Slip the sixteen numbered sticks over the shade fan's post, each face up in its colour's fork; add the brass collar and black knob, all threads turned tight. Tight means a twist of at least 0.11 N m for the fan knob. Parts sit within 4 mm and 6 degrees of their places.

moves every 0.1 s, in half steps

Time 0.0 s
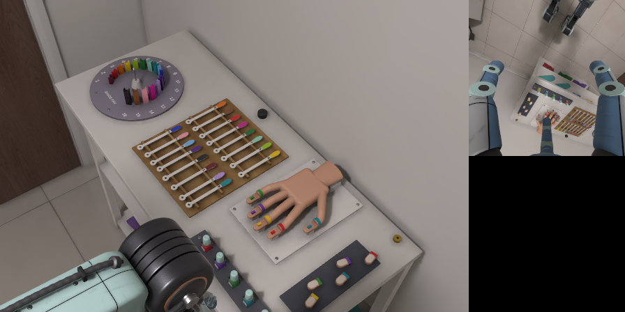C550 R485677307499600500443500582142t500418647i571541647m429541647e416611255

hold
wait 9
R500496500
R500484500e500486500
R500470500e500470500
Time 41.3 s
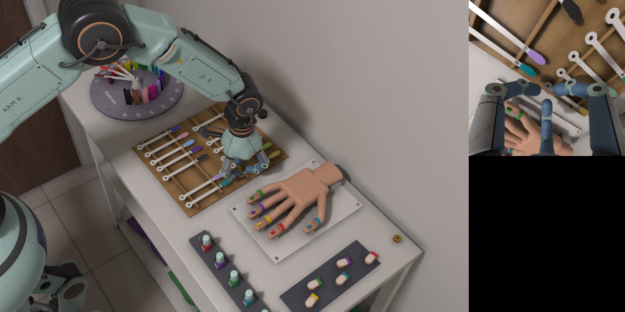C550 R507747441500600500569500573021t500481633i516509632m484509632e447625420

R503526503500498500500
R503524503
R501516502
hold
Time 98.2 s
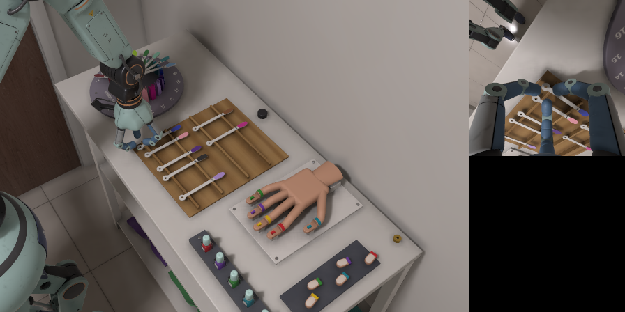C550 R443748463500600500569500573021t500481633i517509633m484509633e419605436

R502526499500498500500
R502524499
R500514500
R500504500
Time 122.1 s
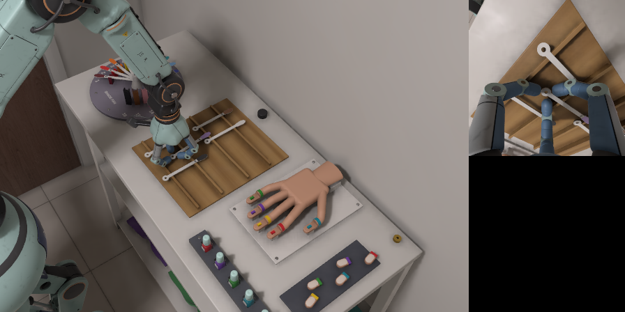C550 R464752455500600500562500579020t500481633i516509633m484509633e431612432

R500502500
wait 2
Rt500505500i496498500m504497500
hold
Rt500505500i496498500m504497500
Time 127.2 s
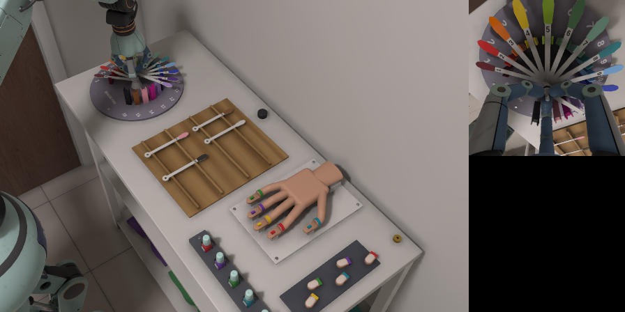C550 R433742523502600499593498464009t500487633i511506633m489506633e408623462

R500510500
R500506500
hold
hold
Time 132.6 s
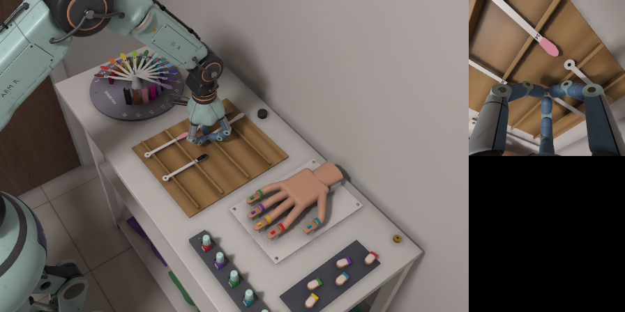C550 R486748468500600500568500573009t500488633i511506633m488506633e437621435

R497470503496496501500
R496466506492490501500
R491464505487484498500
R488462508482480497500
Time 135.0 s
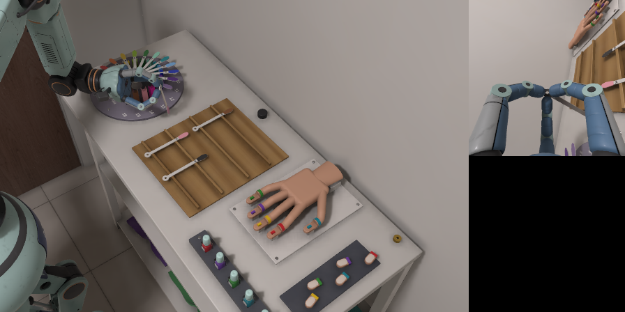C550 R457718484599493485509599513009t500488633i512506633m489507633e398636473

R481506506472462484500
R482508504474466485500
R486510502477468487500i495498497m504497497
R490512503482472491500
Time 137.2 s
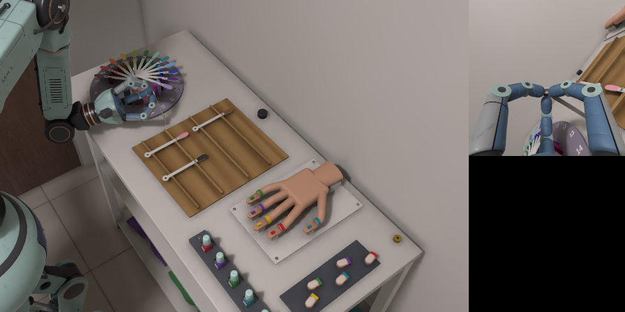C550 R453725486594480526522597494009t500487633i511506633m489506633e403651477

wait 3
R498500501t500502499i498499499m502499498
R496500499t500499500i499500500m501500500
R491500497t500498500i502501500m498501500
R484500495t500495500i504502500m496502500
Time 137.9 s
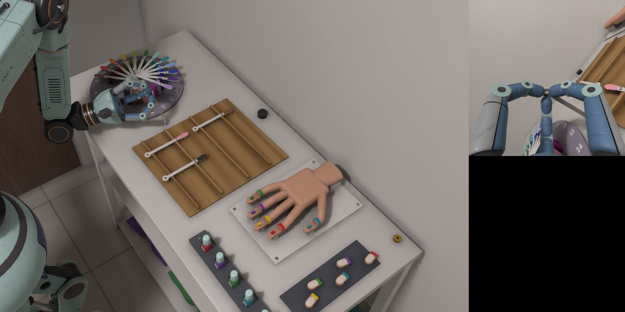C550 R452725486594480526522597494010t500486633i511506633m488506633e402651477

R475496493t500490500i509505500m491505500
R470488491t500492500m493505500
R467476490
R468466492
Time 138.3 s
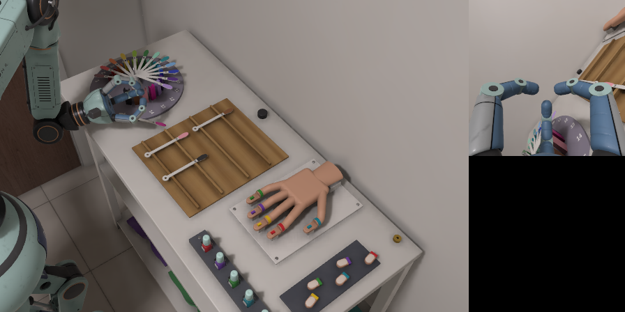C550 R446722484594480526522597494028t500477633i519511633m481511633e397648478

R470468493504502505500
R475478493506506511500
R477482495511510513500
R478484497516514516500
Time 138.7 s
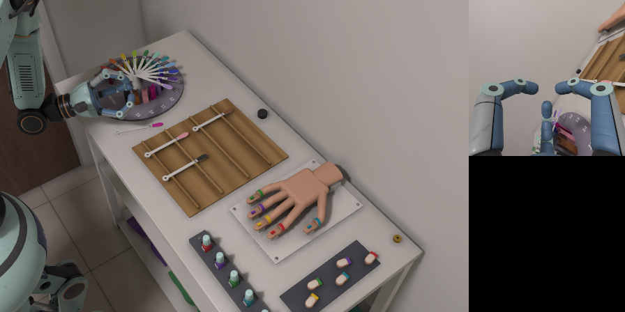C550 R440717482596486522515599497030t500477633i520511633m480511633e389639477

R478488497521518519500
R479488499526522523500
R481490500534528527500
R483490499540532531500
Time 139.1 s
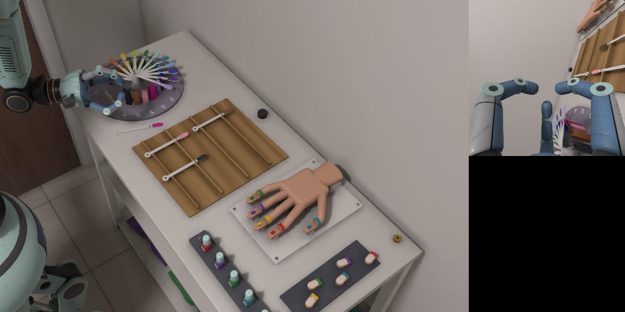C550 R436715481600499504500599516030t500477633i520511633m480511633e382628473

R485494499545536536500i500500499
R487494498552542538500
R487496500557546538500
R489498499560550542500
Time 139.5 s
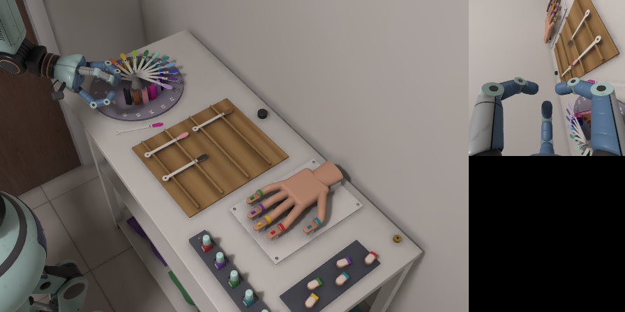C550 R432714480594529480486583554030t500477633i520511632m480512633e381614463

R491504499560554543500
R493510498560556543500
R495516497557558540500
R495520497557562538500
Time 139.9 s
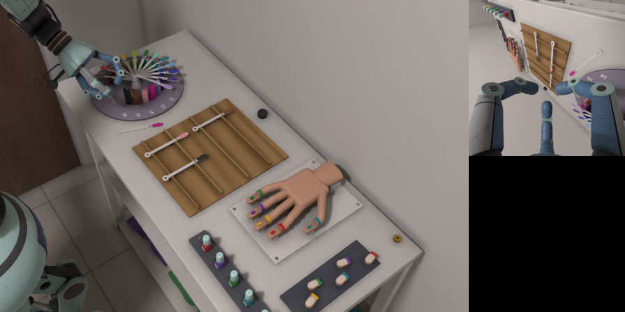C550 R429718479566567468496546589030t500477633i520511632m480512633e388603451

R497524499552562536500
R497528499548562533500
R499534496545562529500
R498536494542562526500
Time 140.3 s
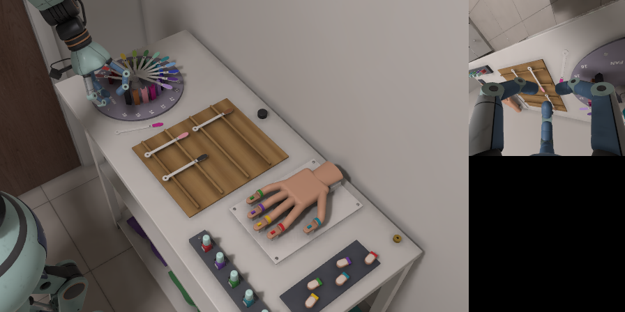C550 R428724479537589472528518594030t500477633i520511632m480512633e396599443

R499536496535558522500
R499538496531558519500
R499538496528554516500
R499536498524550515500
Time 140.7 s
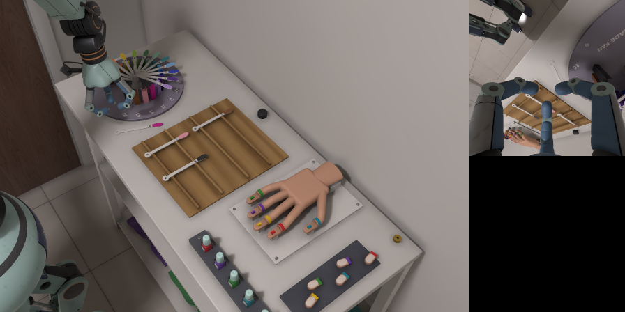C550 R427732479513598486565502576030t500477633i520511632m480512633e402599440

R499534498519544513500
R501532497516540510500
R501528497513532506500
R501524497508524506500
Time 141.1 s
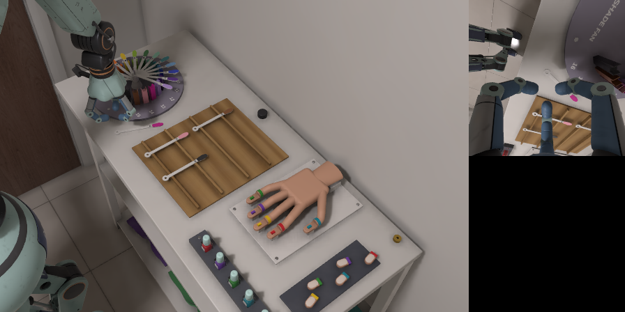C550 R427740479501600498587500549030t500477633i520511632m480512633e407602441

R499518498503514503500
R498514501
hold
hold
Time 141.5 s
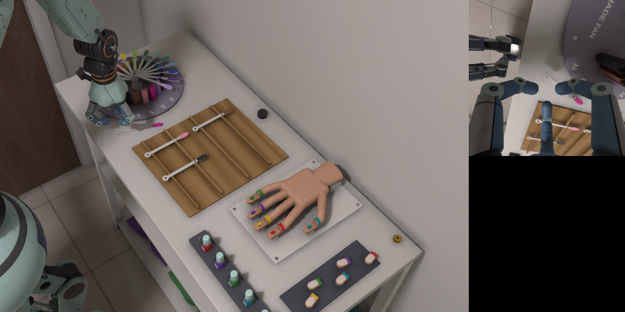C550 R426743479500600499590500543030t500477633i520511632m480512633e408603442

hold
R498514501t500502499i499499500m502499499
R497530503500502500500t500503498i496498498m504498498
R495536504t500501499i499500499m501499499
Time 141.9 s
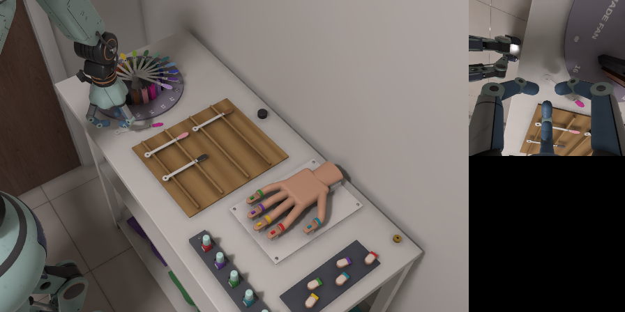C550 R426746479500600499591500542027t500478632i519511632m482511632e409605444

R495532504500502500500t500502499i497498499m503498499
R496520501t500499501i500500501m500500501
Rt500502499i497498499m503499499
Rt500502501i499500501m501500501
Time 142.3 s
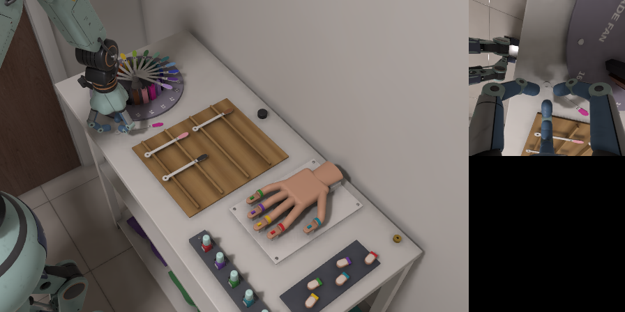C550 R425750479500600499591500542022t500480632i516509631m484510631e410608447

Rt500502500i498499500m502499500
Rt500499501i501501501m499500501
R500504500t500501499i498499499m502498499
R503510501t500501501i500500501m499500501
R503512501
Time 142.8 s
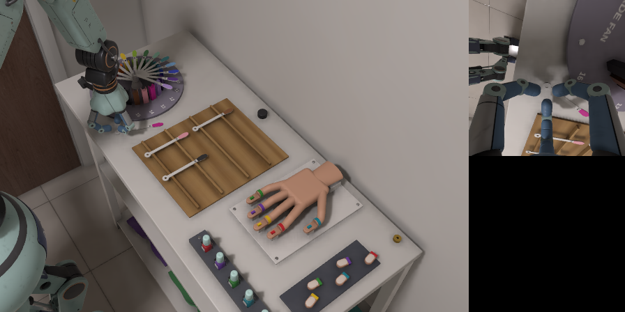C550 R425751479500600499591500542020t500481632i516509632m485509632e411609447

R500512500t500500501
R500512500
R500512500
R500510500
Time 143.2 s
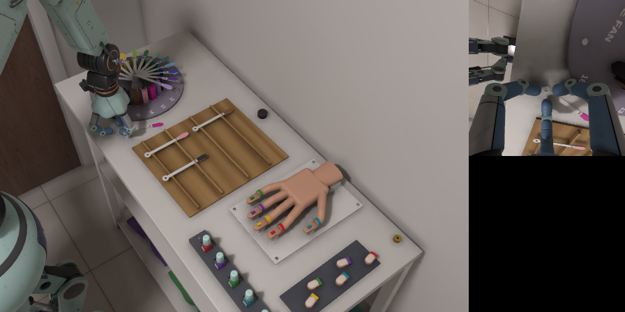C550 R425754480500600499591500542021t500481633i516509633m484509633e412611449

R502510499
R502508499
R501504502
hold
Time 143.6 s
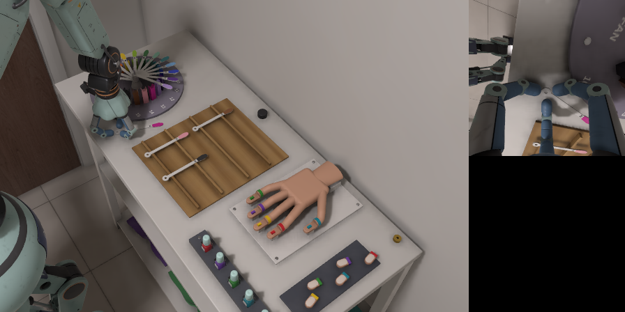C550 R426756480500600499591500542021t500481633i516509633m484509633e412612450

hold
hold
Rt500505500i496497500m505497500
hold
Rt500505500i495497500
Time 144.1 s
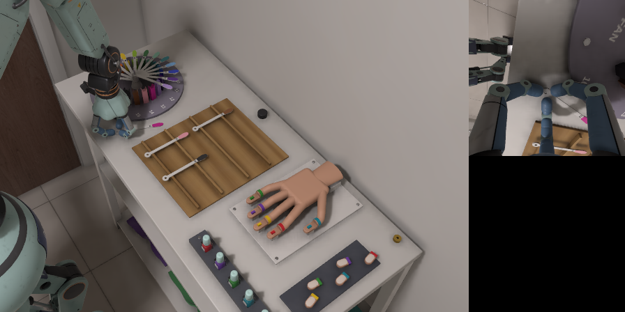C550 R426756480500600499591500542013t500486633i513507633m488507633e412612450

Rt500505500i495498500m505497500
Rt500505500i495498500m505497500
Rt500500499i499500499m501500499
Rt500502497i496498496m504498496
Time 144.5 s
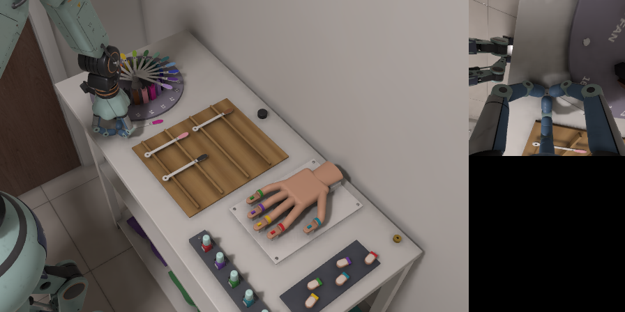C550 R426755480500600499591500542009t500487633i511506634m489506634e412612450

Rt500503497i495497496
R500488500500502500500t500503498
R499464498i496497497m505498497
R501434504502516499500
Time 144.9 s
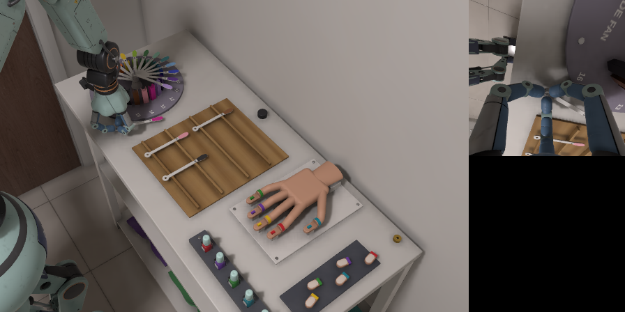C550 R426750480500600499592500540009t500487633i511506633m489506633e411610448

R503408516500538500500
R507410542501558502500
R511434574501572502500
R517462598498578501500
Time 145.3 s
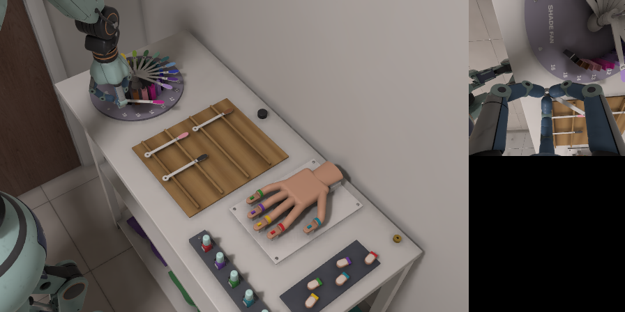C550 R428734491500600500600500495009t500487633i511506633m489506633e406602442

R521486609498580501500
R522498613500578500500
R520500613502570499500
R518500599502552499500
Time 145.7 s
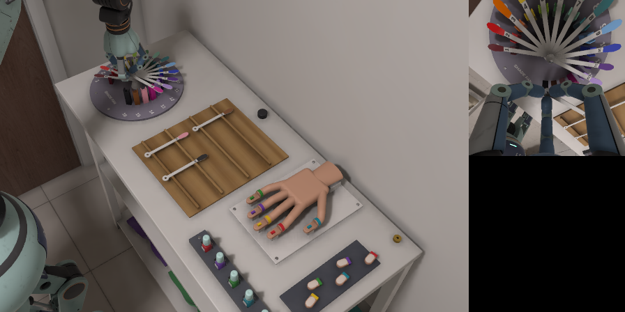C550 R432733515500600499583500445009t500487633i511506633m489506633e407612453

R514500575502528499500
R508500546502510499500
R504500518
hold
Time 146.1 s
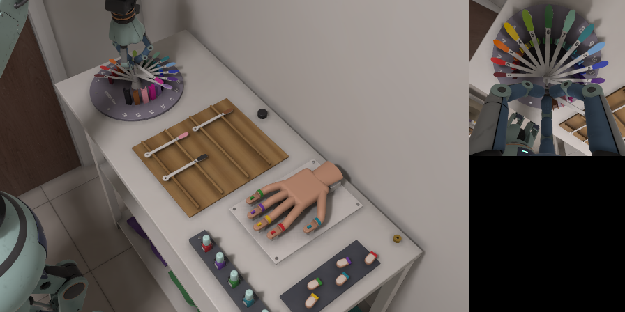C550 R434733524500600499578500438009t500487633i511506633m489506633e408619459

R499500498502500499500
hold
hold
R500504500500502500500
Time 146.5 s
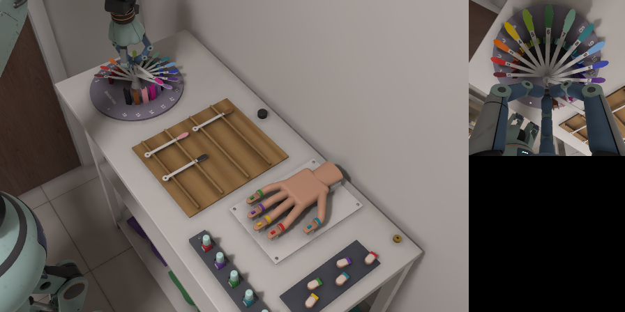C550 R434733523500600500578500438009t500487633i511506633m489506633e407618458

R501508502501506502500
R501510502503508501500
R500512500
R499512498
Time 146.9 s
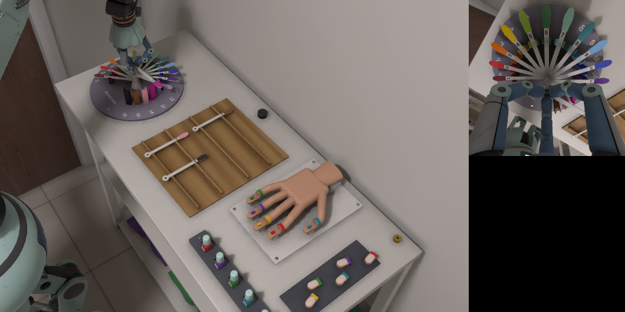C550 R433735524499600501576501435009t500487633i511506633m489506633e408619459

R500512500
R500512500
R500512500
R500510500
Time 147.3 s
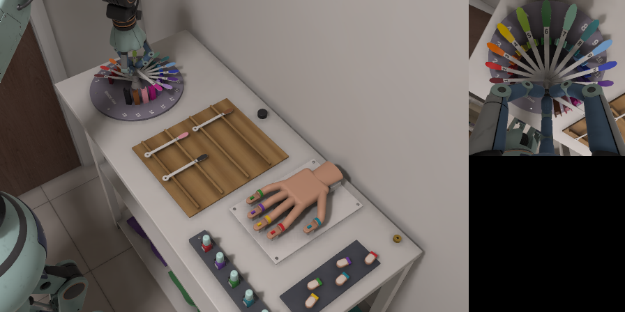C550 R433738524499600501576501435009t500487633i511506633m489506633e408620460

R500510500
R500512500
R500512500
R500510500
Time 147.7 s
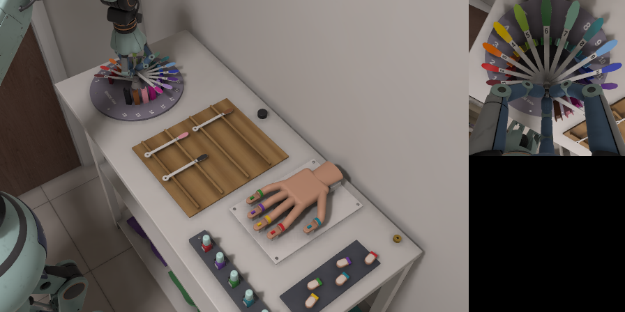C550 R433740524499600501576501435009t500487633i511506633m489506633e409622460

R500506500
hold
hold
hold
R500504500497500499500
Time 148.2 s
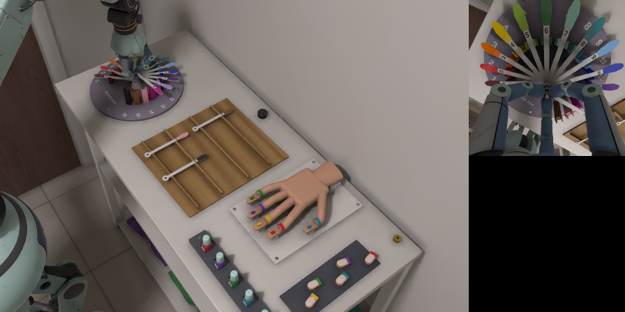C550 R433741524500600501576501435009t500487633i511506633m489506633e409622461

R500508500
R499510503
R500510500
R500508500
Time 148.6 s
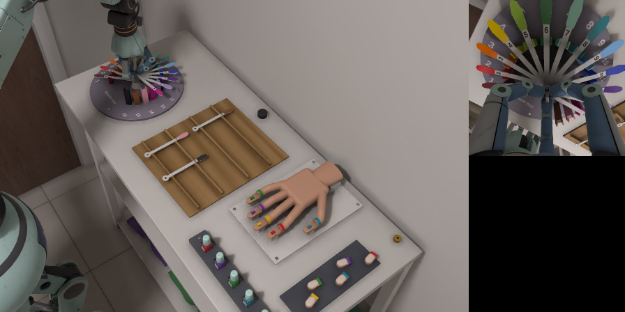C550 R433743524500600500576500435009t500487633i511506633m489506633e409624462

hold
hold
hold
R500498500t500501499i497499498m503499498
Rt500501500i499500500m501500500
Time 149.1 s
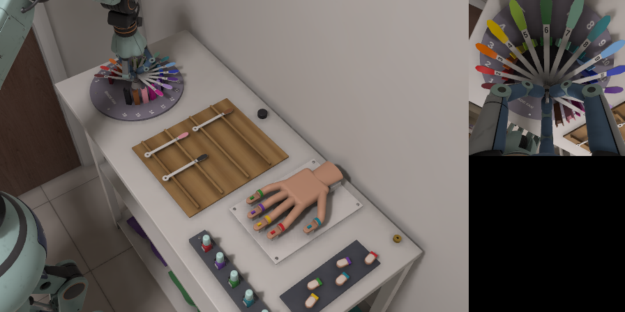C550 R433743524500600500576500435009t500487633i511506633m489506633e409624462

R500496500t500498500i502501500m498501500
R500492500t500495500i504502500m496502500
R501476497t500494500i505503500m495503500
R503460489500498500500i504502500
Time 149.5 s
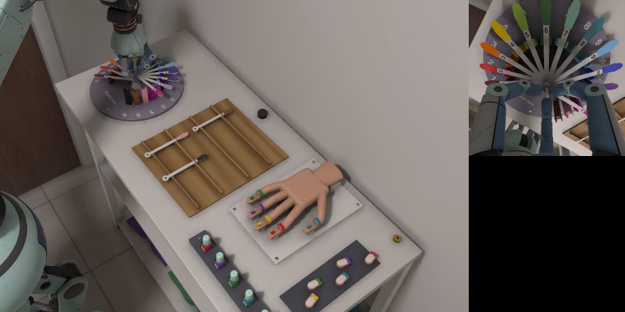C550 R434739523500600500576500435018t500482633i515508633m485508633e409622461

R509454457500486500500
R515462424500470500500
R520480401498448501500
R524500393498430501500
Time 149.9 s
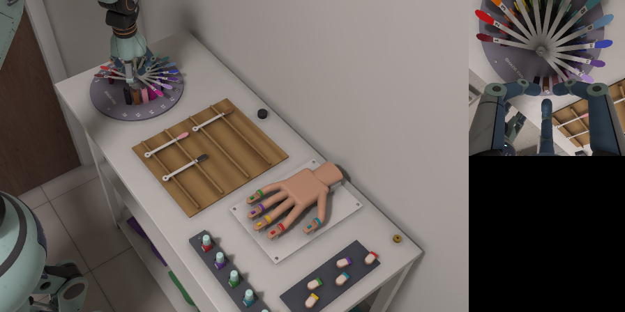C550 R437733506500600500591500459021t500481633i516509633m484509633e409611451

R523510396498420501500m500500499
R520510401497418499500
R522510405497418499500
R522510405497418499500
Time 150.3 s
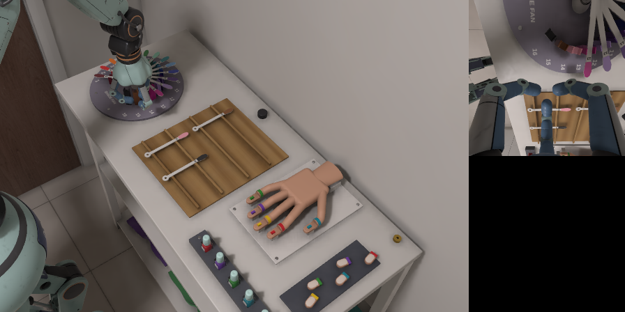C550 R442735485500600500598500518021t500481633i516509633m484509632e412604441

R522510400500416500500
R523512396500418500500
R522522394497432499500
R520532405497450499500i500500499
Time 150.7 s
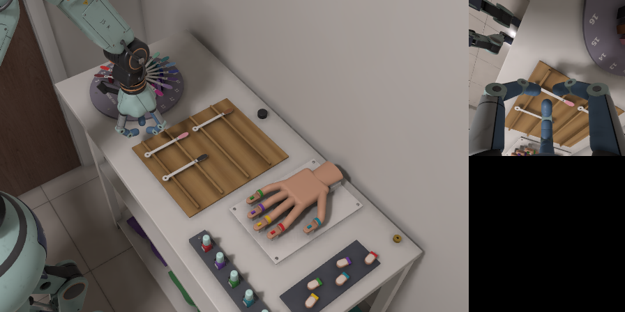C550 R446739463500600500575500566021t500481633i516509633m484509632e415601432

R513544437498470501500
R506546473
R502532493
hold
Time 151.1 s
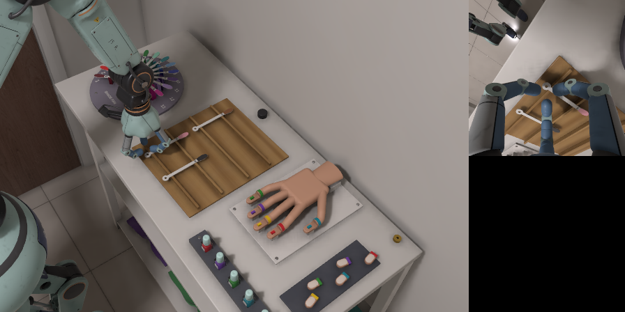C550 R448746457499600500569500572021t500481633i516509632m484509632e421604432

R500500500
hold
R500502500
R503512501500498500500
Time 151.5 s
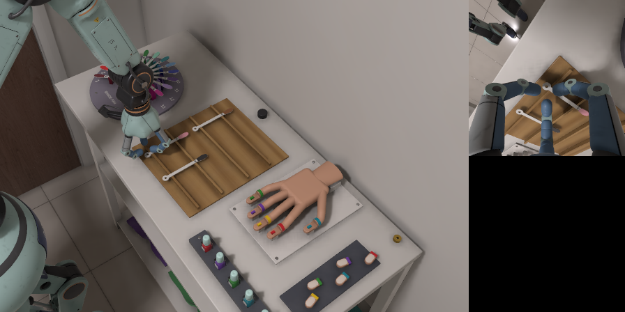C550 R448747457500600500569500573021t500481633i516509632m484509632e421604432

R503522501
R503524501500498500500
R502522499
R502514499
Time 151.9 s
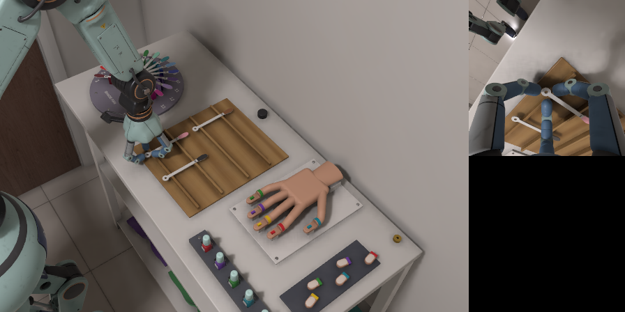C550 R448752457500600500568501573021t500481633i516509632m484509632e424608434

hold
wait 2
Rt500505499i496498500m504498500
hold
Rt500505500i496498500
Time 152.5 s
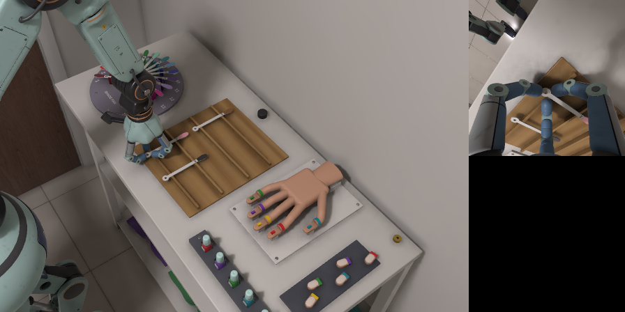C550 R448752457500600500568500573015t500485632i514508632m486508632e424608434

Rt500504500i496498500m504498500
Rt500504500i496498500m504498500
Rt500504500i496498500m504498500
Rt500500499i499499499m501499499
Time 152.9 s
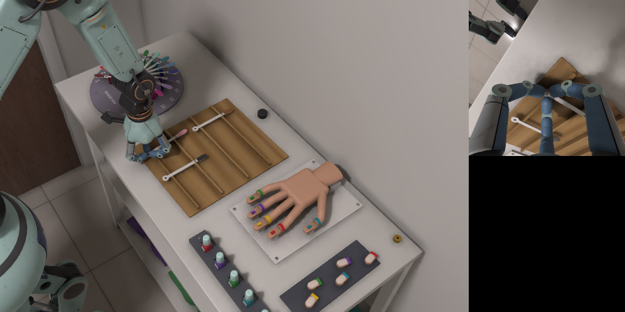C550 R448752457500600500568500573009t500488633i511507633m489507633e424608434

Rt500502498i496498497m504498497
R500488500t500502497
R498462501
R496434514500516500500
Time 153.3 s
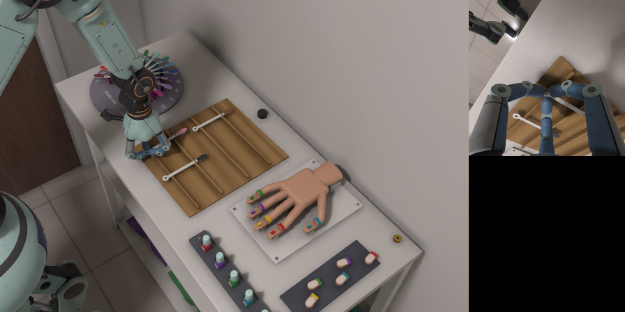C550 R448748457500600500568500573010t500487632i511506633m489506633e422606433

R491416539500542500500
R486424566500564500500
R480454586500578500500
R479482597501584502500
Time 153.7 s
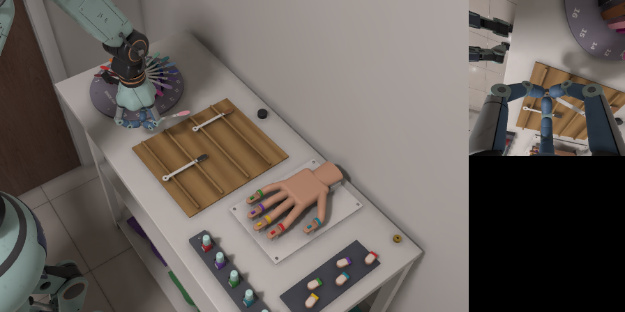C550 R445733470500600500592500538010t500487632i511506633m489506633e413599432

R478496595501584502500
R480500593501586502500
R480500593502586499500
R480500593502584499500
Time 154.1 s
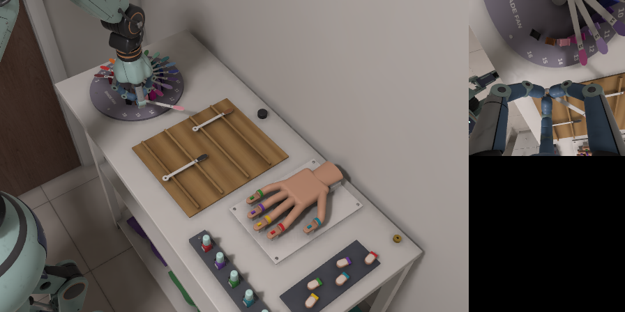C550 R441733490500600499597500477010t500487632i511506633m489506633e411604441

R479500597503586501500
R478500602503580501500
R475500611502576499500
R478500600502558499500
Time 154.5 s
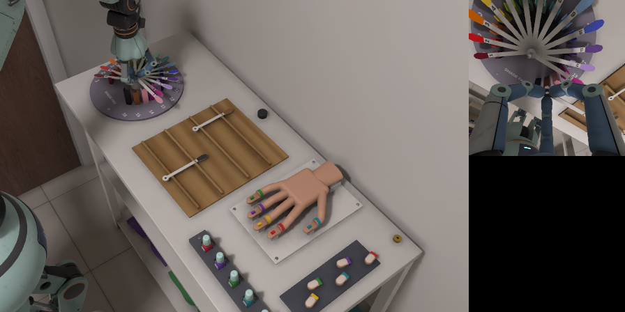C550 R437733509500600499572500431010t500487632i511506633m489506633e409613453

R481500578502534499500
R490500547
R496500520501502502500
hold
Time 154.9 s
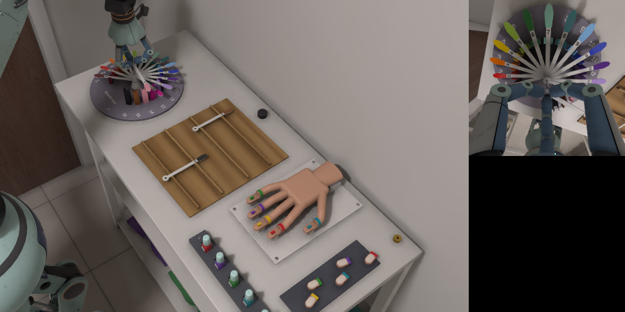C550 R433733524500600500555500417010t500487632i511506633m489506633e408619459

hold
R499500498502500499500
hold
R500500500
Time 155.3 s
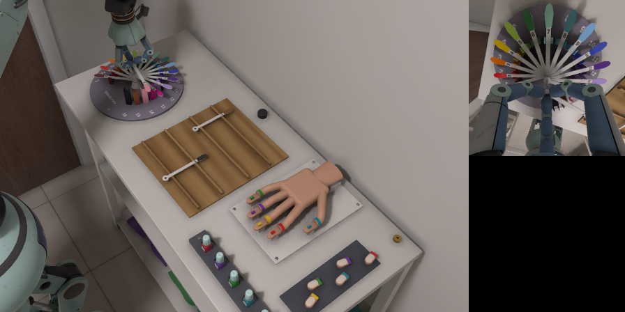C550 R433733524499600500555501417010t500487632i511506633m489506633e408618458

R501502502497502499500
R500508500495504497500
R498512501495504497500
R498512501497502497500
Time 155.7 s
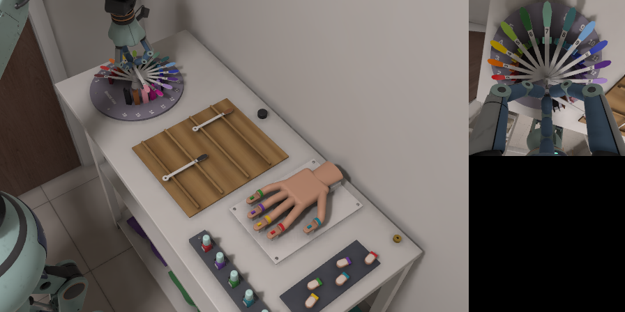C550 R433734524501600498553498416010t500487632i511506633m489506633e407620460

R500510500
R500510500t500502499i496498497m504498497
R500510500
R500510500
